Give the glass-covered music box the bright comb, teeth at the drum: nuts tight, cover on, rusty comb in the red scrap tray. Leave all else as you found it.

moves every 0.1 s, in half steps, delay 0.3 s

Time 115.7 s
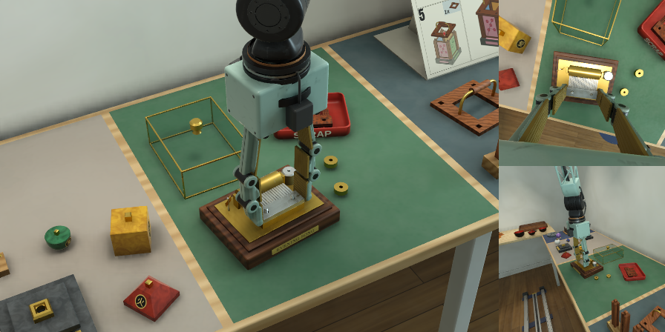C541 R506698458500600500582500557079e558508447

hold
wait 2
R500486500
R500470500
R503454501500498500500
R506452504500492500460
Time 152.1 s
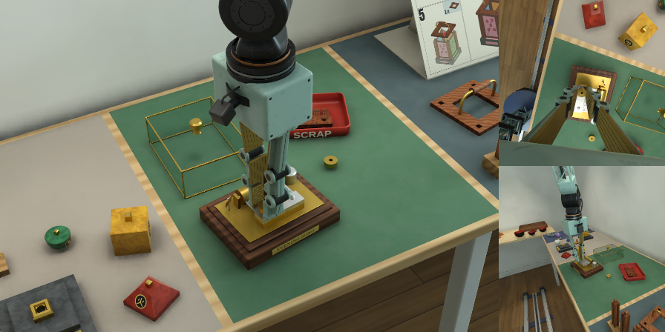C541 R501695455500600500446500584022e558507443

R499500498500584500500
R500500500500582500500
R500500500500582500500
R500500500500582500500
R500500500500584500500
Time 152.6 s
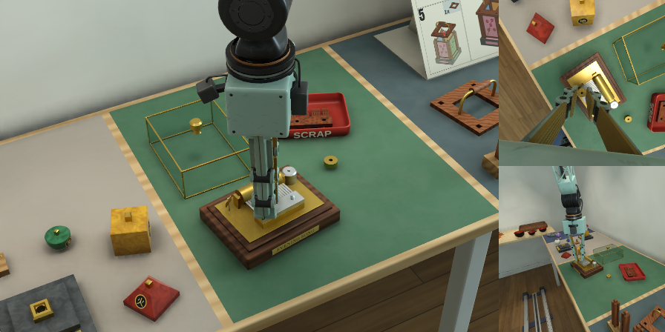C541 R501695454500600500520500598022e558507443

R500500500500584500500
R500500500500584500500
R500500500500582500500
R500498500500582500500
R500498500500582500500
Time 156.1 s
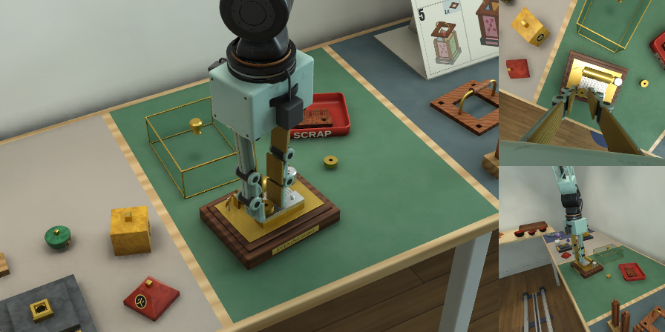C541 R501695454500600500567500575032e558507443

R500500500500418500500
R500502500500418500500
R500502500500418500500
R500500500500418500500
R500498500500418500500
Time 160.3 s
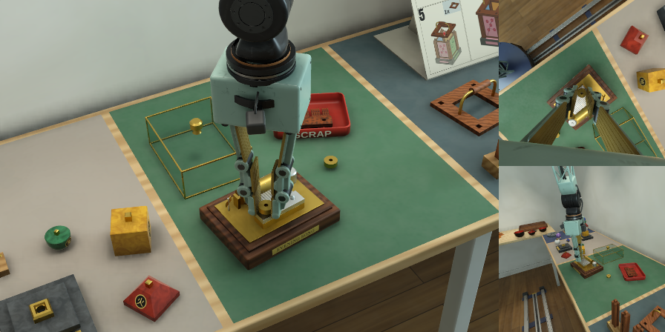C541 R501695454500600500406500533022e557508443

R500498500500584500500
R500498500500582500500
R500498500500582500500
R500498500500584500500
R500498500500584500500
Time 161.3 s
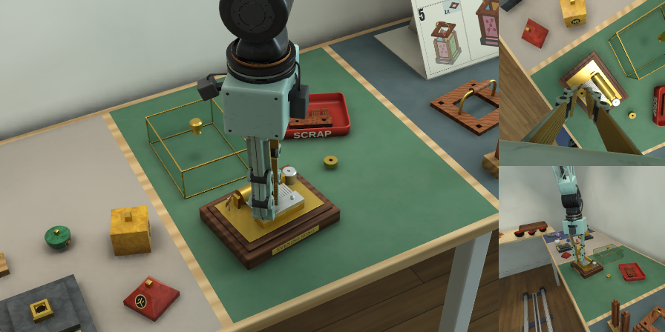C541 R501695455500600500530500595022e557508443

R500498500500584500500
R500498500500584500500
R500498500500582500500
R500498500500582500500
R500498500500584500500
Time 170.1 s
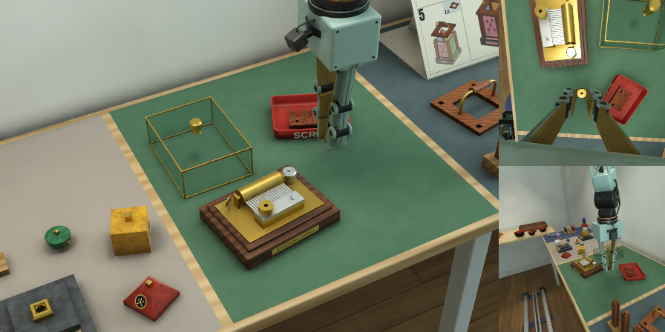C541 R529694495499600500456499590022e573502472

R470494446500424500500
R470498441500424500500
R468500438498424501500
R469502440498426501500
R469500440498426501500
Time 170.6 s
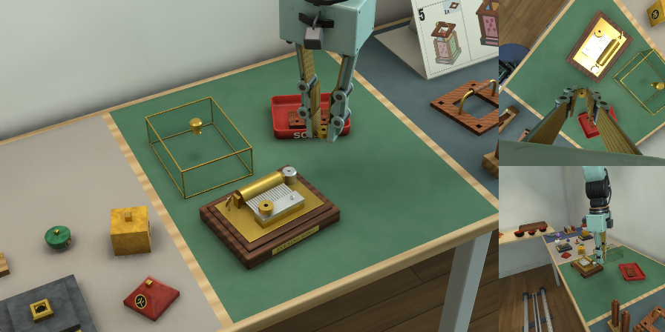C541 R524686486500600501408500540022e575497463

R469500440497426499500
R472500445497430499500
R475502452496438502500
R482508464496450502500
R489514479496462502500
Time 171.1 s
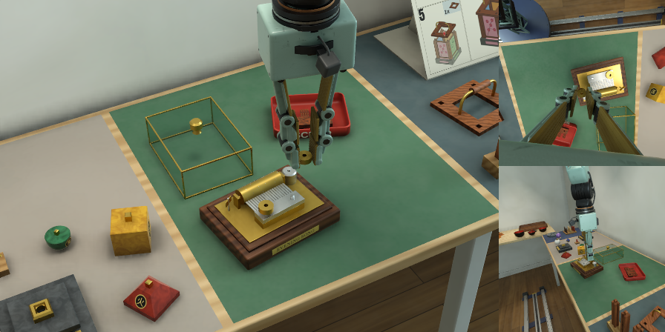C541 R516686470501600501404501472022e570498452

R495520489498472501500
R498520496498478501500
R500516500500486500500
R501510502500492500500
hold
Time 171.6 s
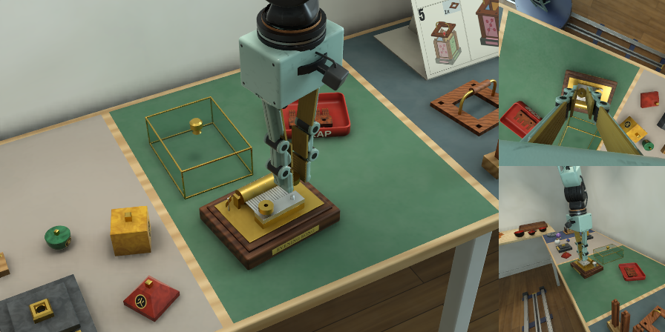C541 R512688461500600500425500434022e566500447

hold
R500500500
hold
hold
R500506500
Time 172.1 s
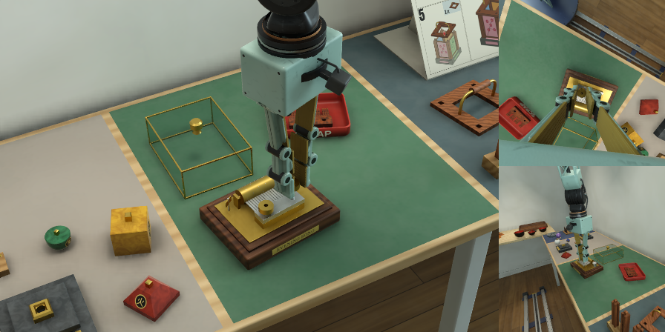C541 R512691461500600500430500429022e564502448

R500512500
R500516500
R500516500
R500512500
R500508500
R500504500
hold
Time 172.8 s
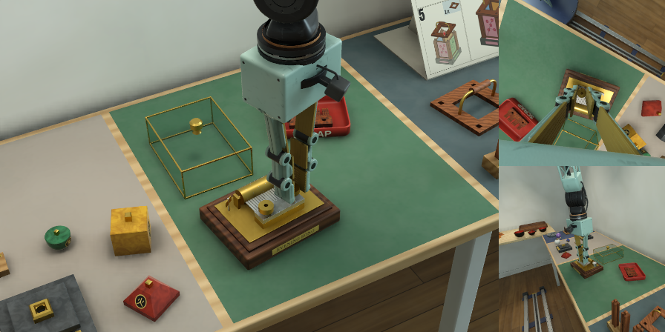C541 R512694461500600500430500429022e562504448

hold
R500504500501522502500
R500504500501546502500
R500504500500566500500
R500502500498576501500
R500502500498582501500
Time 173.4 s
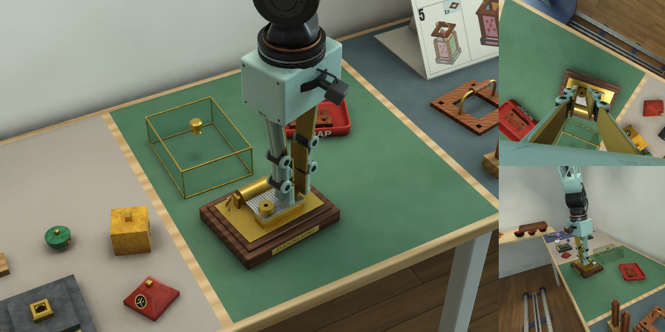C541 R512695461500600500426500433022e562504448

R500502500500584500500
R500502500500584500500
R500502500500584500500
R500502500500584500500
R500502500500584500500
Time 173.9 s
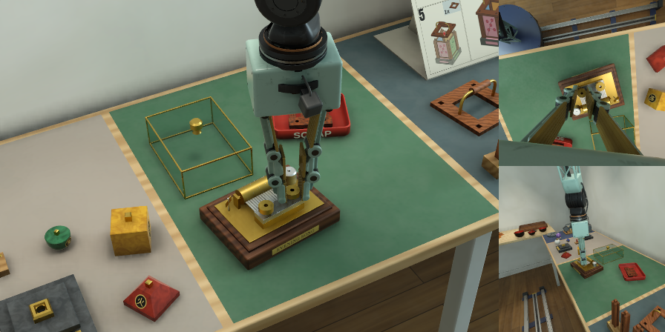C541 R512695461500600500400500494022e562504449

R500502500500582500500
R500502500500582500500
R500502500500582500500
R500502500498584501500
R500502500498584501500
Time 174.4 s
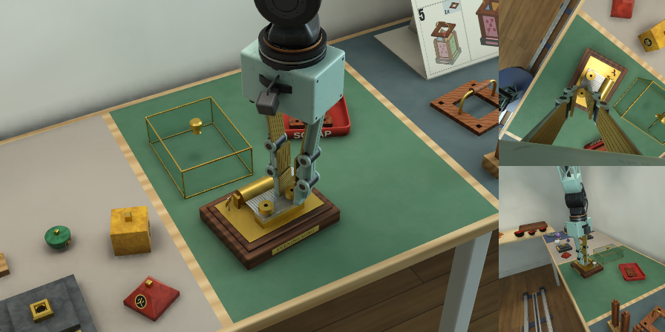C541 R512695461500600500424500565022e562504448

R500502500500582500500
R500502500499582498500
R500502500500582500500
R500502500498584501500
R500502500500584500500
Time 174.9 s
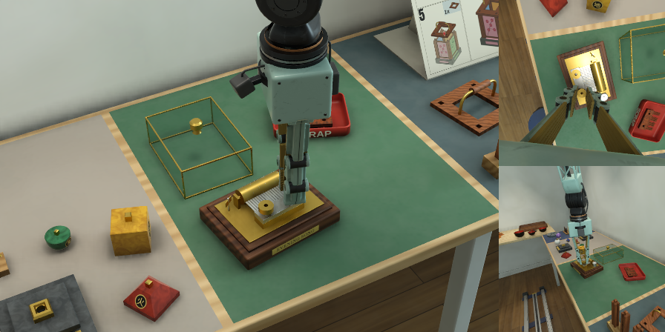C541 R512695461499600500491500600022e562504448

R500502500500584500500
R500502500500582500500
R500502500498582501500
R500502500498582501500
R500502500500584500500
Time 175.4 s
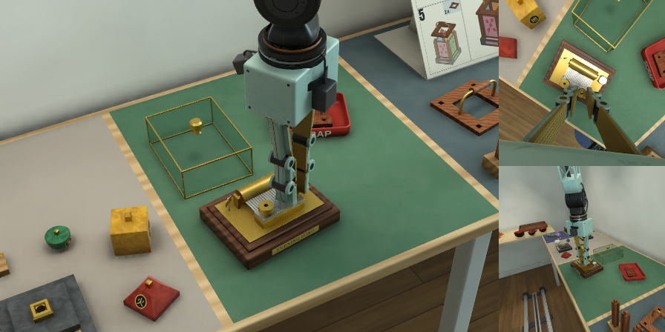C541 R512695462500600501563500578022e562504448

R500502500500584500500
R500502500498582501500
R500502500500582500500
R500502500500582500500
R500502500500584500500
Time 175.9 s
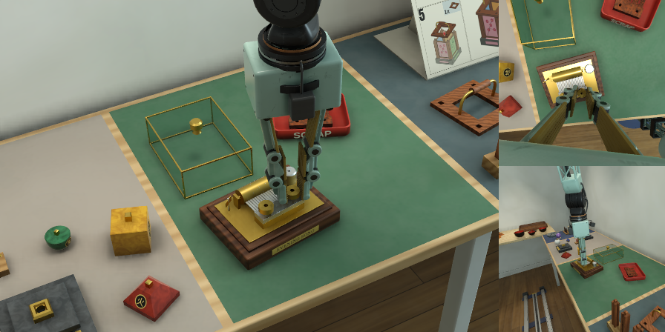C541 R512695462500600500599500513022e562504448

R500502500498584501500
R500502500498582501500
R500502500500582500500
R500502500500580500500
R500500500500564500500
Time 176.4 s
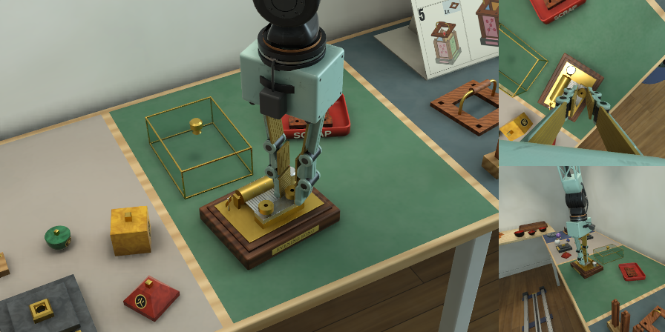C541 R512695462500600500580500441022e562504449

R500502500500544500510
R500502500500524500500
hold
hold
R499498498500496500500
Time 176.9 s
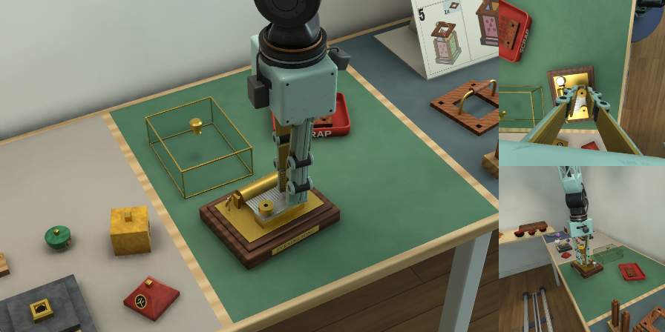C541 R512695462500600500531500405022e562504449

R500498500500478500500
R500500500500456500500
R500500500500434500500
R500500500500422500500
R500498500500418500500
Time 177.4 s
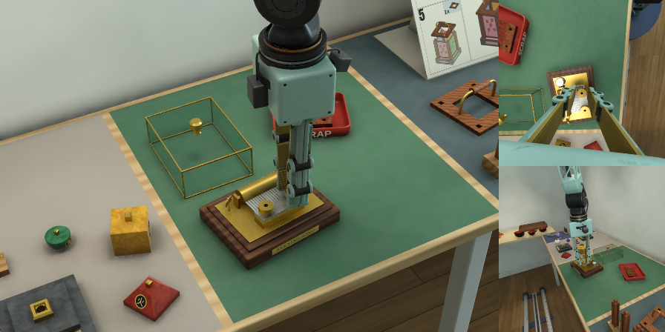C541 R512695461500600500533500405032e562504449

R500500500500418500500
R500500500500418500500
R500500500500416500500
R500500500500418500500
R500500500500418500500
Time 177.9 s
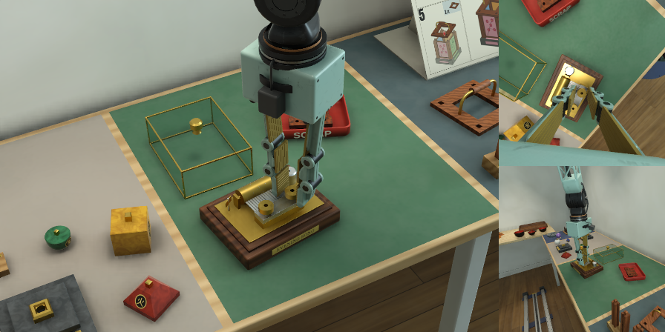C541 R512695462500600500585500447032e562504449

R500500500500416500500
R500500500500418500500
R500500500500418500500
R500500500500418500500
R500500500500418500500
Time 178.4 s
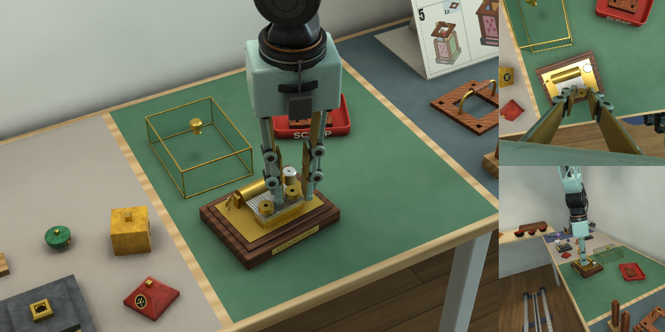C541 R512695461500600500598500522032e562504449

R500500500500418500500
R500500500500416500500
R500500500500416500500
R500500500500418500500
R500500500500418500500
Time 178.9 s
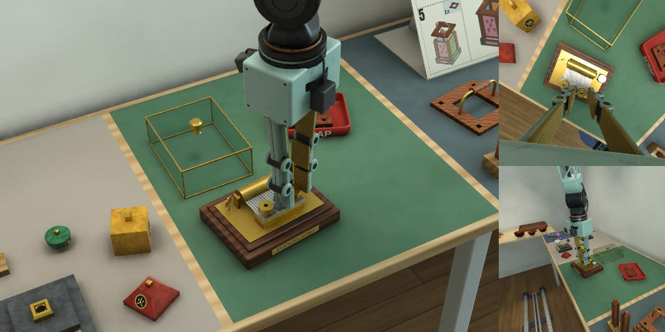C541 R512695461500600500556500583032e562504449

R500498500500418500500
R500498500500418500500
R500500500500416500500
R500500500500416500500
R500500500500418500500
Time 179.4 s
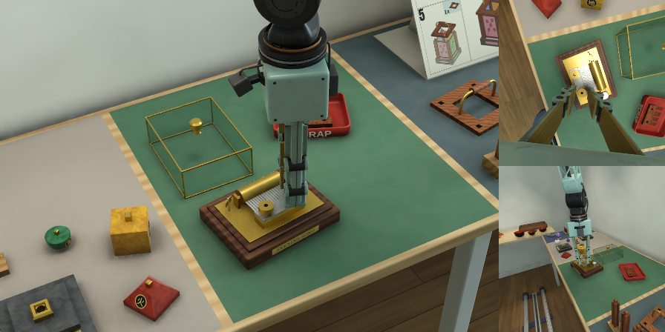C541 R512695461500600500483500599032e562504449

R500500500500418500500
R500500500500418500500
R500500500500418500500
R500500500500418500500
R500500500500418500500
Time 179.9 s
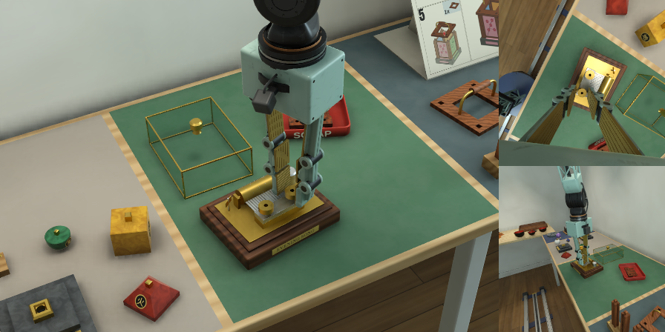C541 R512695461500600500419500559032e562504449

R500500500500416500500
R500500500500418500500
R500500500500418500500
R500500500500420500500
R500498500500436500500
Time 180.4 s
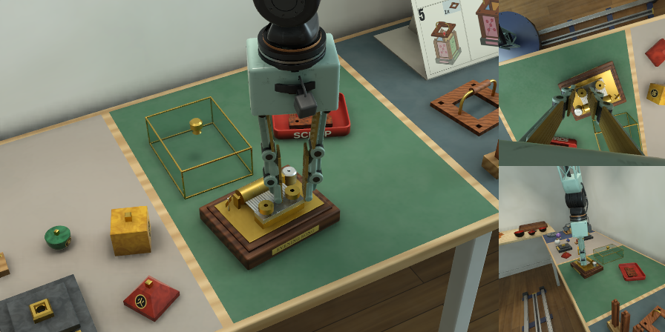C541 R512695461500600500401500487032e562504448

R500500500500456500500
R500500500500476500500
hold
hold
R500500500500502500468
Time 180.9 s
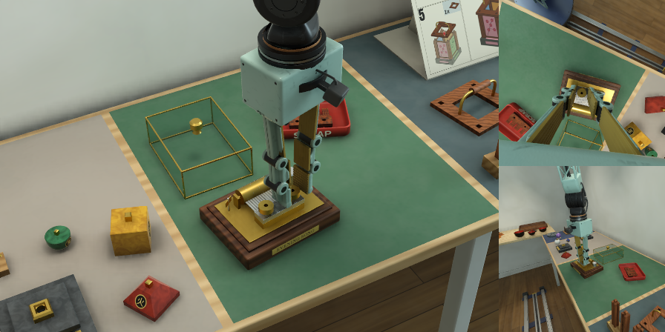C541 R512695461500600500427500431032e562504448

hold
hold
hold
hold
hold
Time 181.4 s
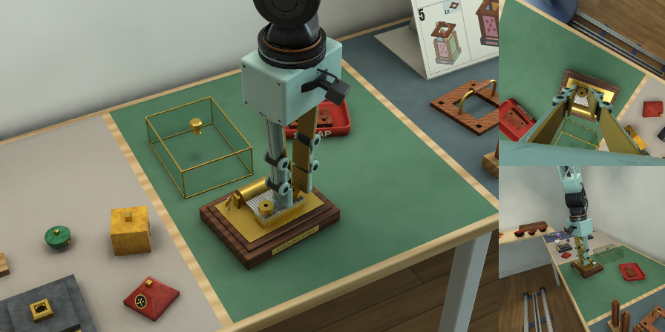C541 R512695461500600500430500429026e562504448

R500500500500504500500
R498500501500522500500
R498500501500544500500
R498500501500564500500
R498500501500578500500
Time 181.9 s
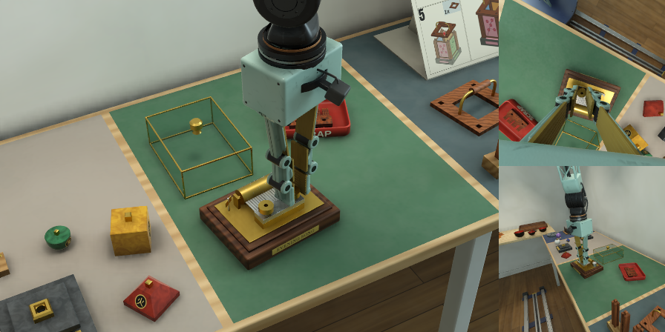C541 R512695461500600500428500431022e562504448

R498500501501582502500
R501500502501584502500
R500500500500584500500
R499500503498584501500
R501500502500582500500
